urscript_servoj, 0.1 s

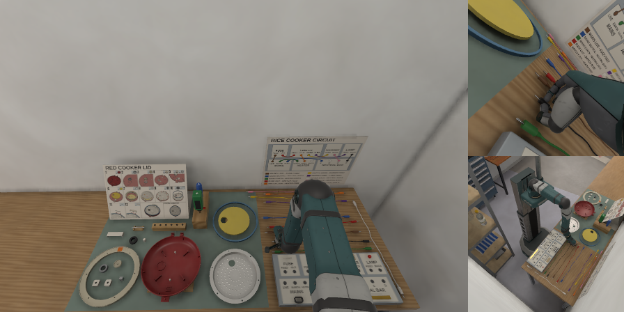R joints -1 82 96 -35 -7, 562 22 0, 1 -7 -100, 99 11 0, 1, tips 17 34 106, 18 56 109, 6 44 69. Torso joints 866. Base. Camera 24 182 1026, 74 8 -66, 10 -99 0
servoj([-0.0213, 1.4263, 1.6820, -0.6130, -0.1151])
rq_move(253)
set_thumb([0.017, 0.034, 0.106])
set_index([0.018, 0.056, 0.109])
set_middle([0.006, 0.044, 0.069])
set_torso([0.866])
set_base([0.000, 0.000, 0.0000])

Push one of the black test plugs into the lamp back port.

servoj([-0.0179, 1.4269, 1.6816, -0.6095, -0.0430])
rq_move(255)
set_thumb([0.017, 0.036, 0.105])
set_index([0.019, 0.053, 0.106])
set_base([0.000, 0.000, -0.0002])
